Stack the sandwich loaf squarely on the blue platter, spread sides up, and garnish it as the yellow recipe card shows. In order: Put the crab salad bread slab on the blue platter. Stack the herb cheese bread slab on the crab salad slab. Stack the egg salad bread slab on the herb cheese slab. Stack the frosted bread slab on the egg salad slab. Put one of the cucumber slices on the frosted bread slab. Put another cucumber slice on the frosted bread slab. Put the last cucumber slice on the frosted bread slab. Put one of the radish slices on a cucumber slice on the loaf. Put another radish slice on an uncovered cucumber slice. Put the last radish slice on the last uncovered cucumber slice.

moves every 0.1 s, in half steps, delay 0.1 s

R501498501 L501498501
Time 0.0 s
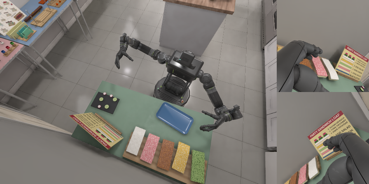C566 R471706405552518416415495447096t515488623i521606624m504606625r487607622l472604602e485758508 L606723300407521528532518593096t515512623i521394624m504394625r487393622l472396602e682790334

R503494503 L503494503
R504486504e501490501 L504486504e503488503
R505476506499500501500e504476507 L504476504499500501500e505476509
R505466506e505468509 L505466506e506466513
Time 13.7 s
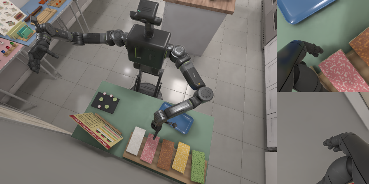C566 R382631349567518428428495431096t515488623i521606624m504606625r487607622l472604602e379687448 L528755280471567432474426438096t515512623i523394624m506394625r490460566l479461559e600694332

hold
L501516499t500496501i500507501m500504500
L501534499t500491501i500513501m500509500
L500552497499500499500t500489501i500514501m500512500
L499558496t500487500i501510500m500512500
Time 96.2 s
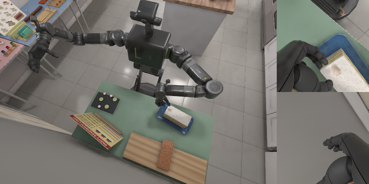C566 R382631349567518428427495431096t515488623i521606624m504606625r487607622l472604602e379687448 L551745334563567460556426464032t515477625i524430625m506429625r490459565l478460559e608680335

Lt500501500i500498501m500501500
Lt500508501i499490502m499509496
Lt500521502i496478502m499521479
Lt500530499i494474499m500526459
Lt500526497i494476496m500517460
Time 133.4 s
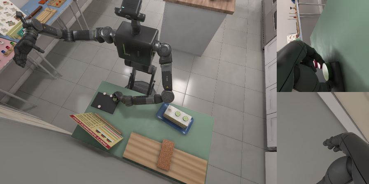C566 R360631358567518428427495431096t515488623i521606624m504606625r487607622l472604602e357687457 L441781360431571485521500402021t515478624i515428626m507457572r491460564l479460558e552728345

L536448492500492500500
L559442487500486500500e566456486
L576436483501484501500t500498500e582450493
L585432480501482501500
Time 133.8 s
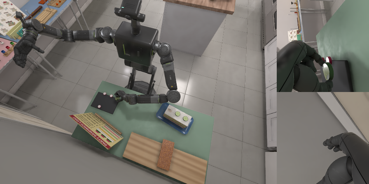C566 R360631358567518428427495431096t515488623i521606624m504606625r487607622l472604602e357687457 L452769357433571479529500404020t515478624i515428625m507457572r491460564l479460558e565719343

L587436480500480500500
L589444479500480500500
L593454475500478500500
L596466475500478500500
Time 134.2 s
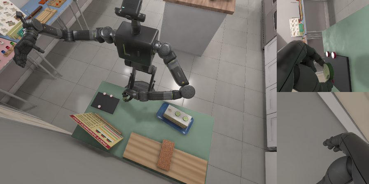C566 R360631358567517428427495431096t515488623i521606624m504606625r487607622l472604602e357687457 L474756351437571467546500411020t515478624i515428625m507457572r491460564l479460558e587708348

L600478474500478500500
L603488474500476500500
L605496473500476500500
L605498473500476500500
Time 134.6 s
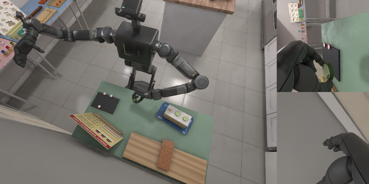C566 R361631358567517428427495431096t515488623i521606624m504606625r487607622l472604602e357687457 L494753346443571458559500420020t515478624i515428625m507457572r491460564l479460558e606698363

L605498473500476500500
L603500471500476500500
L603500471500476500500
L604500469500476500500
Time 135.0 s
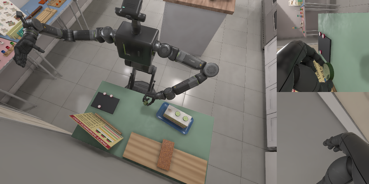C566 R361631358567518428427495431096t515488623i521606624m504606625r487607622l472604602e357687457 L520753339453571447575500433020t515478624i515428625m507457572r491460564l479460558e618685379

L602500470500476500500
L603500471500476500500e521454562
L603500471500476500500e517466560
L601500471500476500500
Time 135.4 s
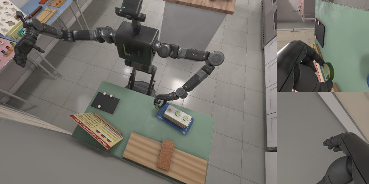C566 R361631358567518428427495431096t515488623i521606624m504606625r487607622l472604602e357687457 L540753333461571441584500446020t515478624i515428625m507457572r491460564l479460558e622675392

L603500471500476500500
L596502472500476500500
L572512478499482499500
L545526487500490497500
